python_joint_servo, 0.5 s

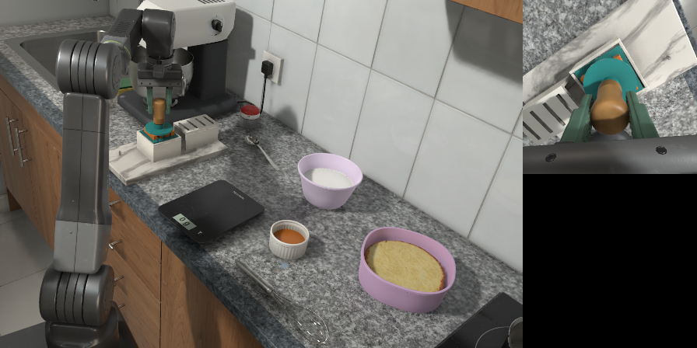R joints -57 30 57 0 94 167, 402 413 153, 0 0 -100, -94 33 0, 34. Torso joints 335. Base. Camera -104 -773 808, 49 68 -55, 84 -53 11
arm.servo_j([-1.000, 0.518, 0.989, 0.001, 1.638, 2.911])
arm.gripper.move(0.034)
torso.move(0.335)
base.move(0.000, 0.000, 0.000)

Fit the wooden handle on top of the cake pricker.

arm.servo_j([-1.001, 0.515, 0.996, -0.001, 1.628, 2.799])
arm.gripper.move(0.047)
